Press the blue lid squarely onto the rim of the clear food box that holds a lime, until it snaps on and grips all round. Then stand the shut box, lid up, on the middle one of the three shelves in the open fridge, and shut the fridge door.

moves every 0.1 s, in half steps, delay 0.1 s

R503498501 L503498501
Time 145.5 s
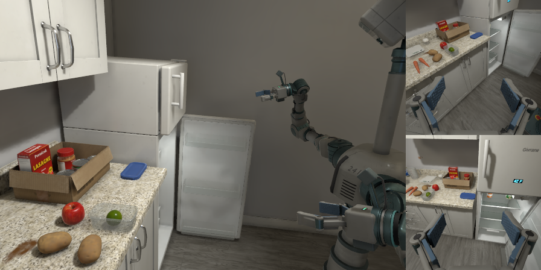C519 R574553564404528496495496600096e654602604 L565584369436532570576515563096e633639328

R503494501 L503494501
R504484500e499490498 L504484500e498488501
R504472500e502476499 L504472500e499476503
R507460501e504466500 L504460500e499466503
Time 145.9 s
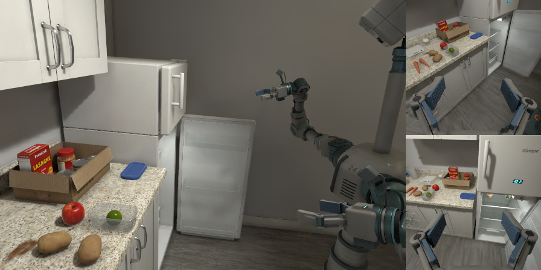C519 R574551564404528496495496600096e653601604 L565582369436532570576515563096e633638328

R507452501e499460498 L504454500e500458500
R503446501e488456495 L503444501e501448497
R500444500e488454495 L501442502e501446497
R500448500e496454497 L501448502e502450499
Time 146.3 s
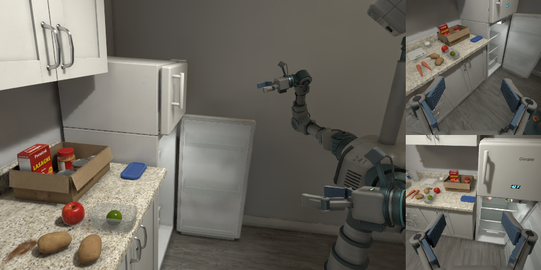C519 R575541564404528496495496600096e653592603 L566571369436532570576515563096e633628328

R503450501e499454498 L502450499e502454499
R504456500e502460499 L504454498e503458501
R502456499e502460499 L503456501e501460502
R500456500e502460499 L501456502e501460502
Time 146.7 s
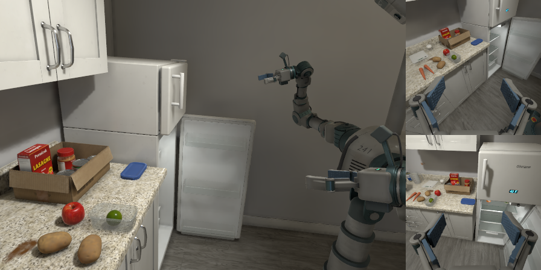C519 R575531564404528496495496600096e652582603 L566561369436532570576515563096e633618328

R501454502e502458499 L503454501e503458501
R503452501e499458498 L503452501e502454499
R503454501e499458498 L503454501e500456500
R503458501e500460500 L503456501e500458500
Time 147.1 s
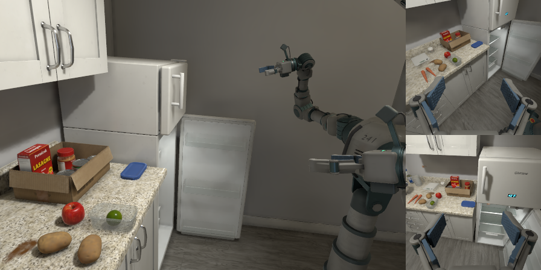C519 R574521564404528496495496600096e652573602 L566552369436532570576515563096e633608328

R503460501e502462499 L503458501e501462502
R503456501e500460500 L503456501e501460502
R503454501e500458500 L503454501e500456500
R503456501e500460500 L503456501e500458500
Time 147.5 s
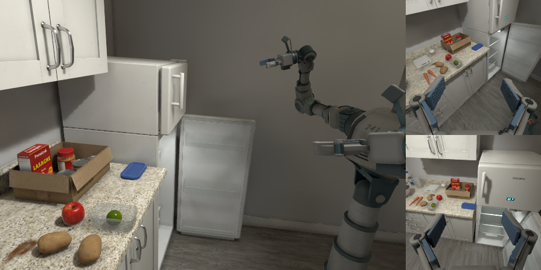C519 R574513564404528496495496600096e653564602 L566543369436532570576515563096e633599328

R503462501e504462500 L503462501e501464502
R503470501e513466502 L503470501e501472506
R503482501e510480501 L503482501e500482504
hold
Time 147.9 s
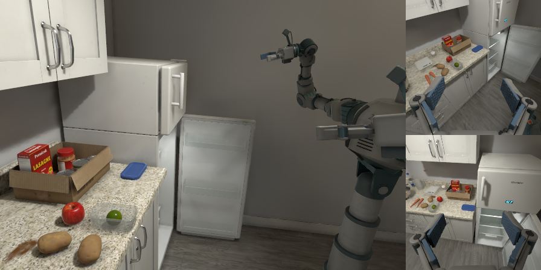C519 R574506564404528496495496600096e654555602 L566536369436532570576515563096e634592329

hold
hold
L502494499
hold
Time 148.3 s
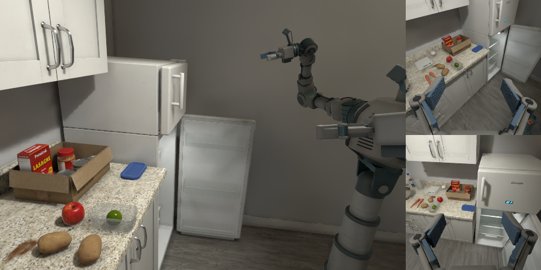C519 R574506564404528496495496600096e655555603 L565536369436532570576515563096e634591329

hold
R501500493502496499500
R492510477504488500500e500504500
R485522456506476499500e503508501
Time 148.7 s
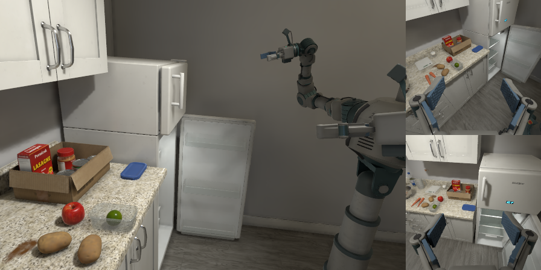C519 R573506563404529494492495600096e654555603 L565536369436532570576515563096e634591329

R482532437508466498500e503508501
R481542419511458499500e500510500
R484550404507450501500e502510499
R492554393504444503500e503518501
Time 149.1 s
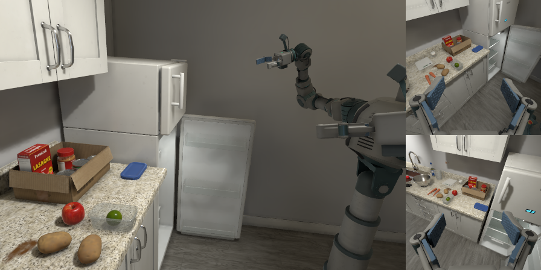C519 R569515548409531472467489594096e655556603 L565536369436532570576515563096e634591329

R500556386496440505500e505520502
R508554389486440508500e510518501
R513548395476444511500e513520502
R516538409467454511500e510522501
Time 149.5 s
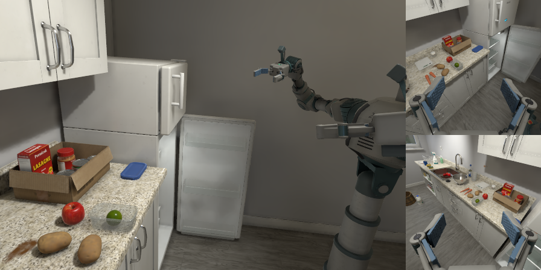C519 R569527524428525435432491572096e656559603 L565536369436532570576515563096e634591329

R511530428458466511500e506524499
R499526453453480510500e509522500
R488530477451496506500e512522500
R473538501453512501500e512520500
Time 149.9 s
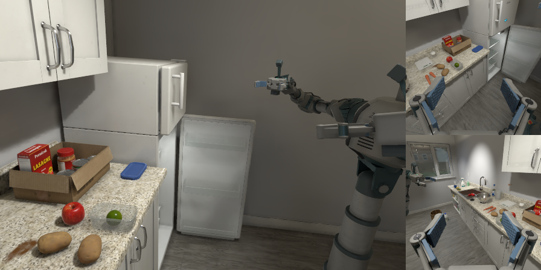C519 R569534510442497418418505558096e658563603 L565536369436532570576515563096e634591329

R462552523459526493500
R457570537467536486500e511518499
R458588548475542479500e510520497
R463602554485544476500
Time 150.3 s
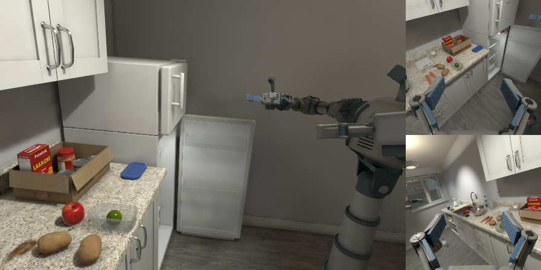C519 R561547515426480436433528569096e660567603 L565536369436532570576515563096e634591329

R475608555495542473500
R487606551500538470500
R495598546503532471500e509508500
R501582536505526477500
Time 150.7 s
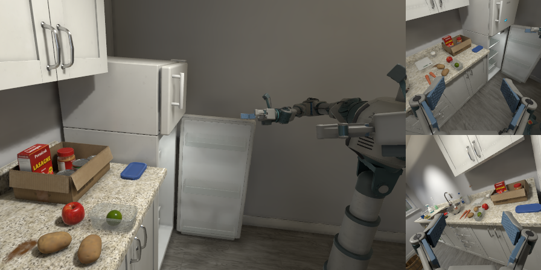C519 R556570526408495461463541583096e663569603 L565536369436532570576515563096e634591329

R505564527506518481500
R507536517504512486500
R505514509
hold
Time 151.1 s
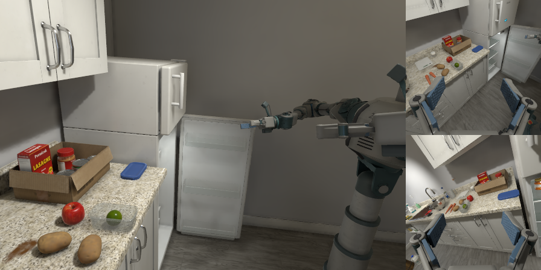C519 R556583531404508473478542588096e664571603 L565536369436532570576515563096e634591329

hold
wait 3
R505494502
hold
hold
